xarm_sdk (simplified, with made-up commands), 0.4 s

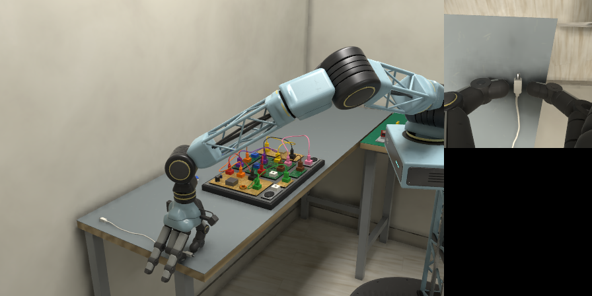R 758 427 3, 0 0 -100, 43 90 1, 23, tips 0 -25 157, 30 125 157, 0 22 160, -30 124 158. Base. Camera 443 1474 739, 18 -92 -36, -98 -19 -3
arm.set_servo_cartesian([758.1, 427.4, 3.2, 179.7, 0.1, 154.7])
arm.set_gripper_position(130)
arm.move_thumb(0.0, -24.6, 157.5)
arm.move_index(30.3, 124.6, 157.0)
arm.move_middle(0.0, 22.0, 159.8)
arm.move_ring(-30.3, 123.8, 157.9)
base.move(0.0, 0.0, 0.0)

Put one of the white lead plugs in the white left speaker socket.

arm.set_servo_cartesian([757.7, 427.5, 2.2, 179.7, 0.1, 154.7])
arm.set_gripper_position(70)
arm.move_thumb(0.0, -19.6, 157.5)
arm.move_index(30.3, 125.7, 156.6)
arm.move_middle(0.0, 15.5, 159.8)
arm.move_ring(-30.3, 125.2, 157.2)
base.move(-0.1, 0.0, 0.0)
